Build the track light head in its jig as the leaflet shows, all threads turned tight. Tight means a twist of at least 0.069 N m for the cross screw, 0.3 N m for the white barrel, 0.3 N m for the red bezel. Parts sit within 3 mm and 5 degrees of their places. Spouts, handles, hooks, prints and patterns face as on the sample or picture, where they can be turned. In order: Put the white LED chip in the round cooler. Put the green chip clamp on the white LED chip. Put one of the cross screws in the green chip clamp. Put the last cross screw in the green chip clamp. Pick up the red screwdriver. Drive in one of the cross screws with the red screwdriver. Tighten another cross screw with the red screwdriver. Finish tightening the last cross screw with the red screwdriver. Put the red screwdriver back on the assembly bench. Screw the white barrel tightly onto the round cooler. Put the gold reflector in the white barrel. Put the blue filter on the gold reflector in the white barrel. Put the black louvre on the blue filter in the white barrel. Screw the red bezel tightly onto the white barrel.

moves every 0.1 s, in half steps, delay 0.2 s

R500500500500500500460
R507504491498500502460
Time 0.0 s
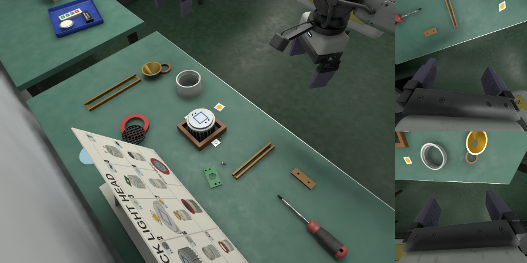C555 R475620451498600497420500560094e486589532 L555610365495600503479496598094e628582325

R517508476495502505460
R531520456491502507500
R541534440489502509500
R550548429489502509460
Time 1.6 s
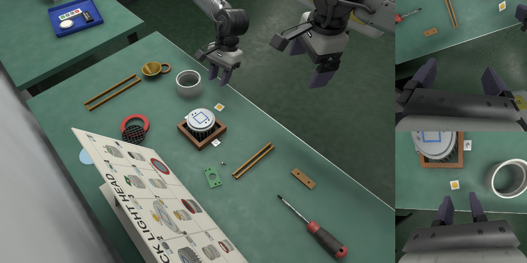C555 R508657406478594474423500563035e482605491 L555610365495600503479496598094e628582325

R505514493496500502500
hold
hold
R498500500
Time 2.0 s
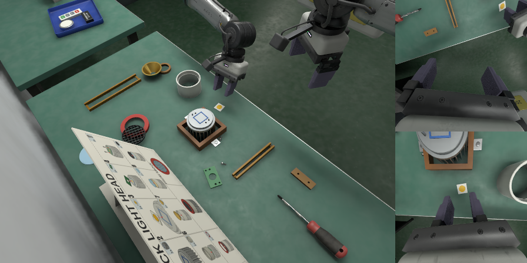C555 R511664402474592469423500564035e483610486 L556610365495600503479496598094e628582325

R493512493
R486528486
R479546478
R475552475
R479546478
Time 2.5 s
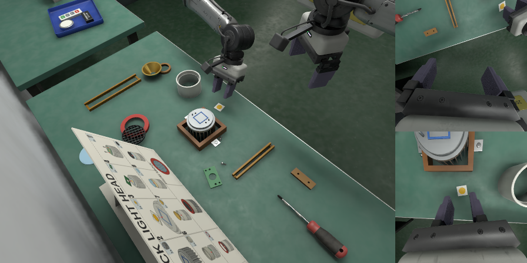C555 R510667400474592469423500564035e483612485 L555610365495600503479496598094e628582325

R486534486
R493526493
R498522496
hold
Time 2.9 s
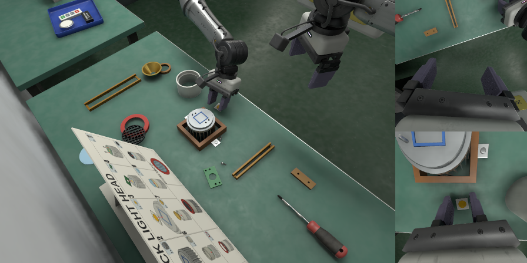C555 R506676396474592469423500564035e485617483 L555610365495600503479496598094e628582325

hold
R500502500
hold
hold
R500500500
hold
hold
R500500500500500500496
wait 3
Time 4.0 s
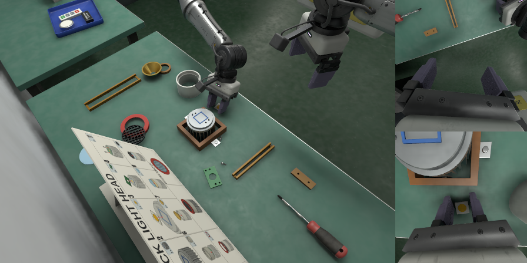C555 R505679395474592469423500564035e485618483 L555610365495600503479496598094e628582325

R500500500500500500496
hold
R500500500500500500496
hold
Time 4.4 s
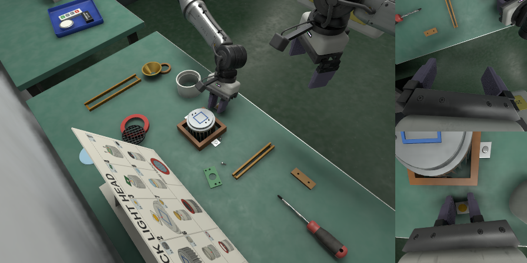C555 R505679395474592469423500564027e485618483 L555610365495600503479496598094e628582325

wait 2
R500492500500502500500
R500478500502508500500
R498466500506516497500
R498462496511524495500e501472476
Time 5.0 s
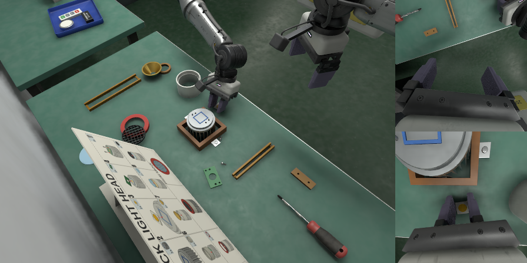C555 R505678396474592469424500564027e485618483 L556610365495600503479496598094e628582325

R493456493513532492500e504470467
R490448487515536494500e507464459
R488444481516536496500
R483444474516536496500
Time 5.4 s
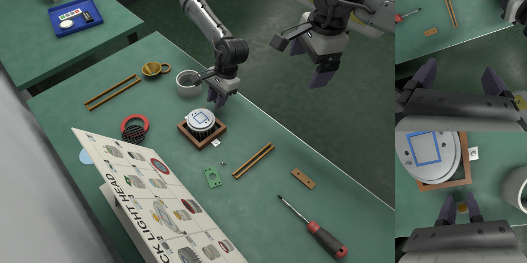C555 R505671395473594480435498576027e485613478 L556610365495600503479496598094e628583325

R478448466514536498500
R475454461514536500500
R474464455514536500500
R472472453514536502500
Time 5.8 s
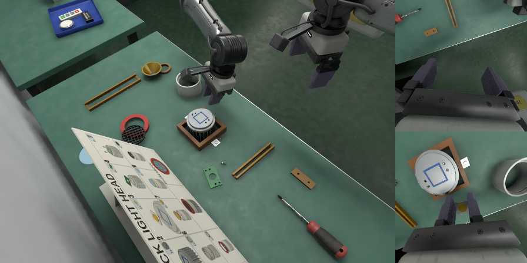C555 R501658389472596499459489591027e488607468 L555610365495600503479496598094e628582325

R472484455515534504500
R475496461513534506500
R480504470513536506500
R488508481513536508500
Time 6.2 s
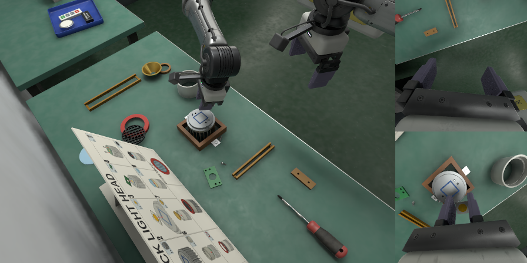C555 R496654381473595514480480596027e495603454 L555610365495600503479496598094e628582325

R493508489506550513500
R498506496489576524500
R498502500474598531500e502506498
R498500502468606536500
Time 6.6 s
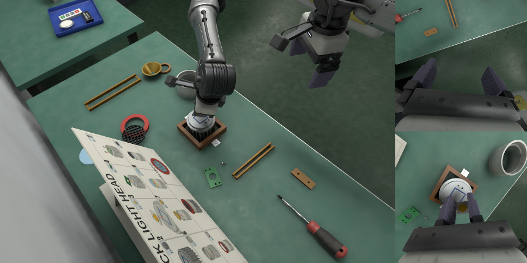C555 R493655376474592530517474595027e503605444 L556610365495600503479496598094e628582325

R498500500475584529506
R500500498488544514500
hold
R500500500
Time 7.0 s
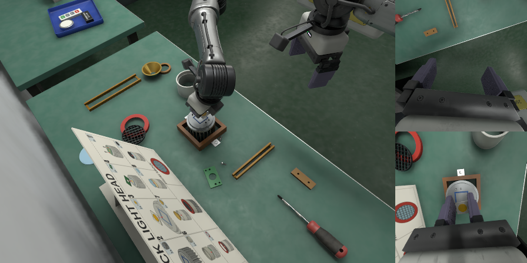C555 R492655376473592530574500567027e503606444 L555610365495600503479496598094e628583325

hold
hold
hold
R495512507500502500500
R490524513
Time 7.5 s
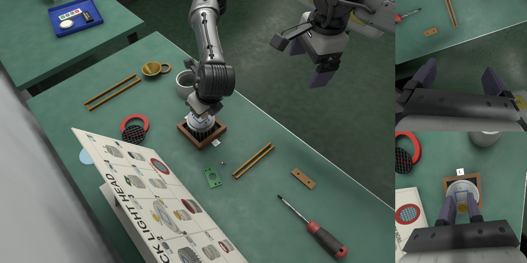C555 R493655376474592530575500566026e503607443 L556610365495600503479496598094e628583325

R488530516502502500500
R491524511
R495518505500502500500
R498514502
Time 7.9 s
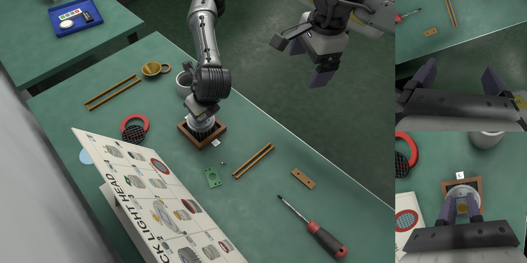C555 R491659378474592531576499565026e502609445 L555610365495600503479496598094e628583325

hold
R500504500
hold
hold
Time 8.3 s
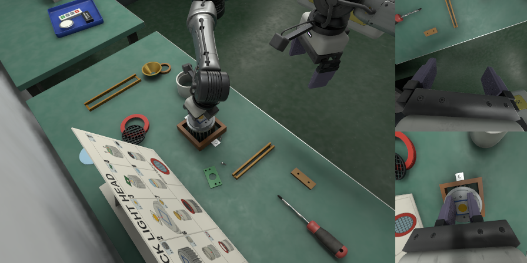C555 R490662379475592531577500564026e502611446 L556610365495600503479496598094e628583325

R500500500500500500510
hold
hold
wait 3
R500498500500498500500 L498502498500500500479
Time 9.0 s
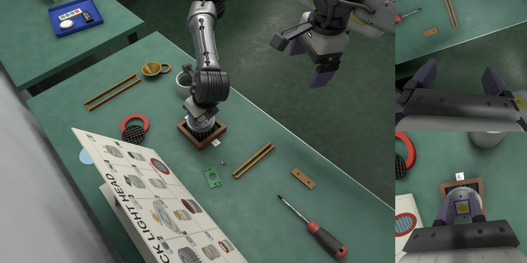C555 R490662379475592531577500564032e502611446 L555610365495600503479496598094e628583325

R497486504496494500500 L483508490497498506500
R492472513492486499500 L465518480496496513500
R478462537487478496500e454474564 L446536470494494517500
R469462558483472494500e439470596 L433554462494494517500
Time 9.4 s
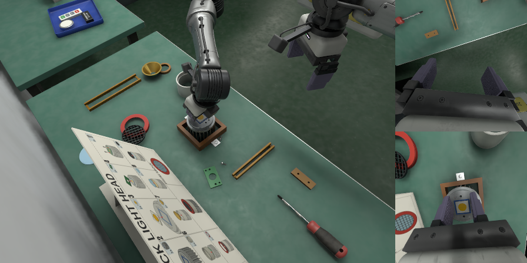C555 R490660379474592528575501567036e501610446 L553611363492600502479497598094e627583325

R459468578481468496500 L424568457492494517500
R456476586482468498500 L424578455492496517500
R453480591480468498500 L424578457492496517500
R453488591480468498500 L426580457494494517500e469538508
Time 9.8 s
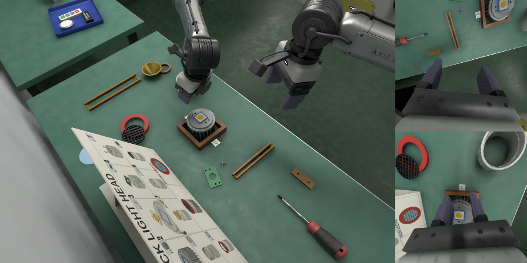C555 R484654389472595514562506578036e490605464 L542621356482598498475498597073e624589325

R453494593482468500500 L426582457494494517500
R453496593482466502500 L428584457494494517500
R455500588482466504500 L430586458494496517500
R460504580480468504500e505502620 L433588460494496519500
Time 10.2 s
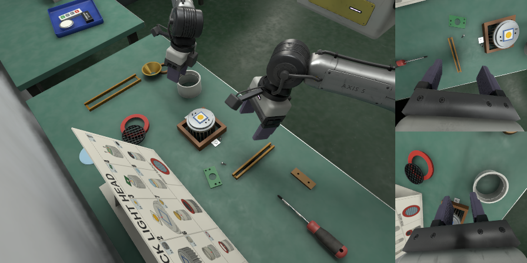C555 R475651408472596494542518589036e482605492 L526637347472596492472499596073e617598326

R469508560481468506500 L437588463492494519500
R479508541483472508500 L445582466492494519500
R488506520489482505500 L459568475494494517500
R497502506 L474550483494496517500
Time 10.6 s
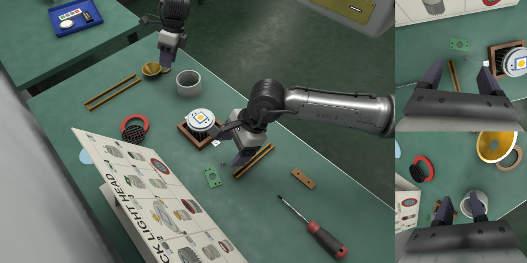C555 R466651425472592472517533593036e482606517 L511657338459590486468500595073e611608329

L487526492
L495510495
L498498498500500502500
hold
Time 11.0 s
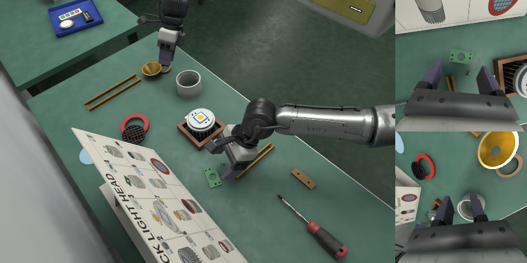C555 R465652426472590467511537592036e483607523 L506666335452586482466500594073e609616331

L500502500
L490512497
L477524493
L465536490500502500500
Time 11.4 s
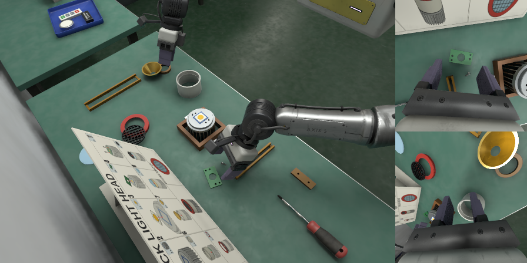C555 R465652426472590468512537592036e483607523 L506666335451586482466500594073e609616331

L461542491
L467538492500502500500
L479528493
L489522495
